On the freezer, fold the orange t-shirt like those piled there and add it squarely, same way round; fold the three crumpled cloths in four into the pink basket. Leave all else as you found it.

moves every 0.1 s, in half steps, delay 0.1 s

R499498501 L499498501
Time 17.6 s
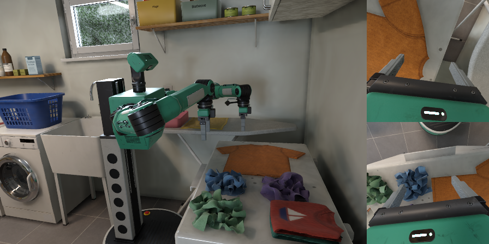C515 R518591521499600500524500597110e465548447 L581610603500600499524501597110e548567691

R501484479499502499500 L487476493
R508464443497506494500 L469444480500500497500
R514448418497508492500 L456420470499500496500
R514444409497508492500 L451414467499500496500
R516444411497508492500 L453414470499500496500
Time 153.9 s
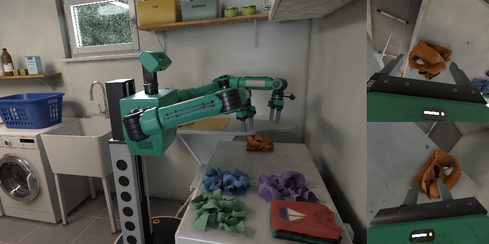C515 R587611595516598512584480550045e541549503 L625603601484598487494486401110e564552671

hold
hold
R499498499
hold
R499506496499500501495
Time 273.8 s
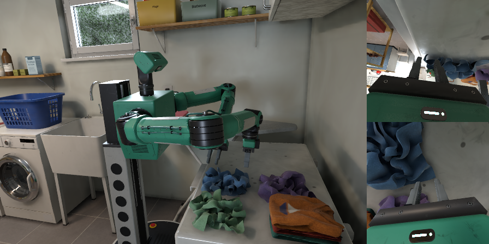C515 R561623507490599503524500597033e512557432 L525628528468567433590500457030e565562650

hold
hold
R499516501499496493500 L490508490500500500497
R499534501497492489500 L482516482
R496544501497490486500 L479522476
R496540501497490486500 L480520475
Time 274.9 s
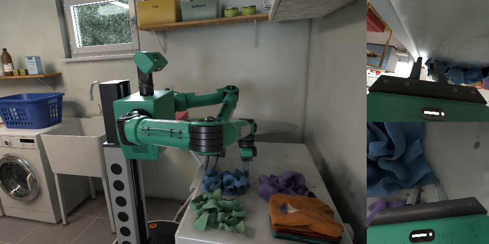C515 R561634507500600500517500599033e512561431 L520634520467567433590500457027e568565638

R499512501e504500504 L489502480
R499506501e503500503
Re503504503 L496500496
L497498500
hold
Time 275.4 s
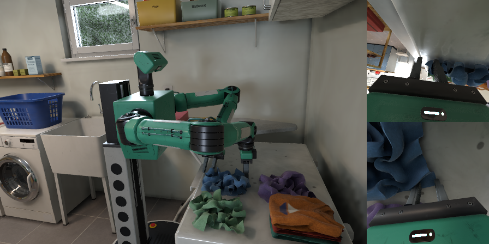C515 R561637507500600500517500599033e512561431 L518634516467567433590500457027e569565634

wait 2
R497500500500500500494
hold
R497502500
hold
R497502500500500500495
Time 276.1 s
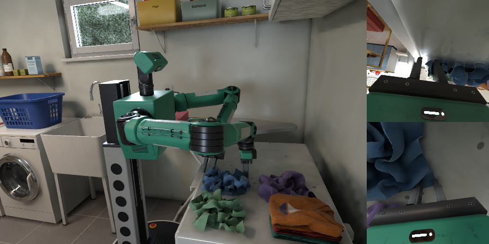C515 R560637507500600500517500599027e512562431 L518634516467567433590500457027e569565634

hold
R499502499
hold
R497502500500500500494
R497502500
hold
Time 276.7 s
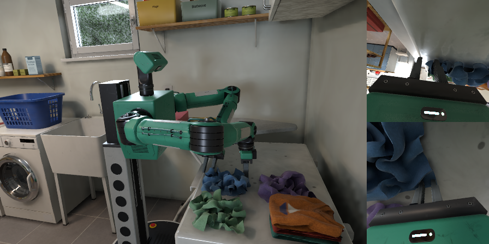C515 R560637507500600500517500599016e512562431 L518634516467567433590500457027e569565634

R497502500
R497502500500500500495
R497502497
hold
hold
R497502500500500500497
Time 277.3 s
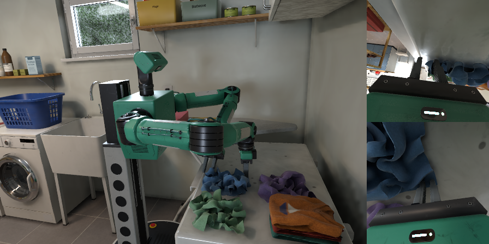C515 R560637506500600500517500599011e512562431 L518634516467567433590500457027e569565634

R497502500500500500504
hold
R497502500
R497502500500500500495
hold
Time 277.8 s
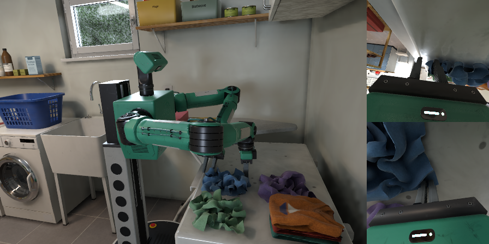C515 R560637506500600500517500599005e511562431 L518634516467567433590500457027e569565634

hold
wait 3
R499486499500490500511
R500472497500482500530
R501474496500486500500
R499486496500494500525
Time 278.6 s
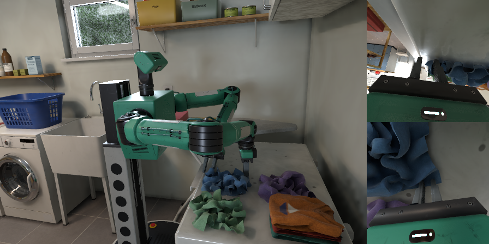C515 R560634506500600500510500599026e511561430 L518634516467567433590500457027e569565634

R499494496
R497498497
R496506499
R494516500
R496522501
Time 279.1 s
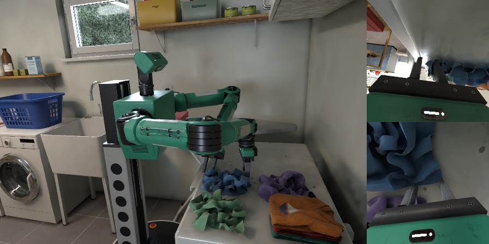C515 R560633505500600500508500600051e510560429 L518634516467567433590500457027e569565634

R499520501
R499512501
hold
hold
R497504500500500500493
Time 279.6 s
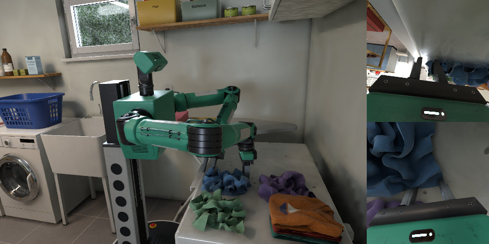C515 R560637505500600500508500600051e510562430 L518634516467567433590500457027e569565634

hold
hold
hold
R496504501501500499493
hold
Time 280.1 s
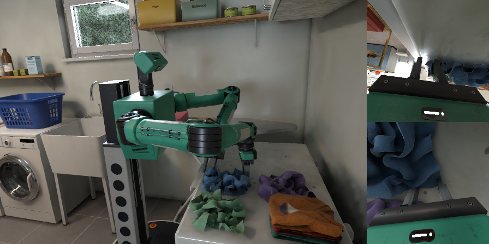C515 R560637505500600500508500600044e510562430 L518634516467567433590500457027e569565634

hold
R499504501
R499504501501500501494
hold
R497504500500500500500
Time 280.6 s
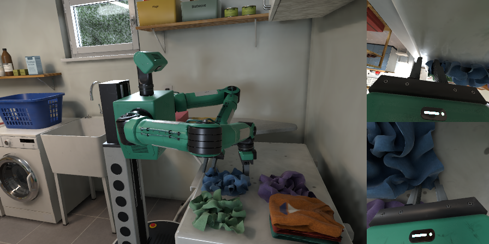C515 R560637505500600500508500600031e510562429 L518634516467567433590500457027e569565634

hold
R499504501500500500494
hold
hold
hold
R497504500500500500493
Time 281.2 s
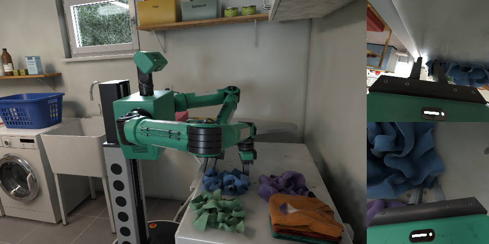C515 R560637505500600500508500600025e510562429 L518634516467567433590500457027e569565634

hold
hold
hold
R497504500500500500494
hold
hold
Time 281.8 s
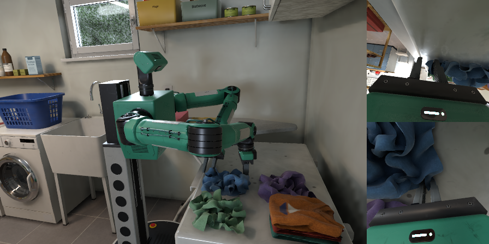C515 R560637505500600500508500600012e510562429 L518634516467567433590500457027e569565634

hold
R497504500500500500496
hold
hold
hold
R497504500500500500495
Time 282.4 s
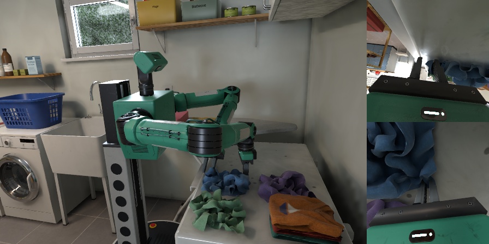C515 R560637505500600500508500600007e510562429 L518634516467567433590500457027e569565634

hold
hold
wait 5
R499484501 L506498517500500500503
R499464504 L513496533500500500506
R500448508 L517494542
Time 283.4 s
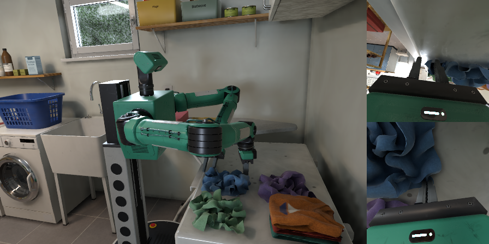C515 R560635505500600500508500600002e510562429 L519634518467567433590500457033e568565635

R499444510501502501500 L516492544
R497436511506506500500e494470500 L518486550
R496426516510510499500 L523480554500500500503
R496418518511514497500 L525476557e476496578
R494418520513514499500 L525476559
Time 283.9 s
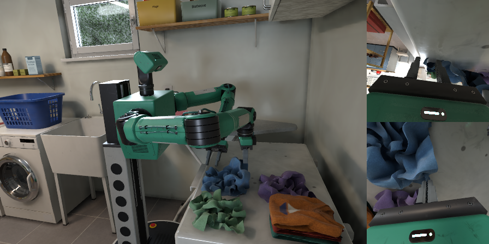C515 R560619508501600504513495599002e509554429 L525631530468567433590500457036e565563651

R494420520513514499500 L525476559
R494420520514516497500 L527478558
R496422521514522497500 L525476557500496500500
R496426524517526497500e487472499 L524478555500494500503
R497428528517528497500 L525478554497492500500
